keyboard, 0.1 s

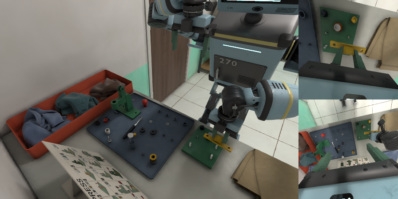R 135 259 591, 0 100 0, 79 0 -61, 110. L 265 575 428, 0 100 0, 73 0 -68, 31. Base. Camera 701, -3 64 77, 100 5 0

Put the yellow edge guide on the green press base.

L> a6 f9 w13 q1 x31
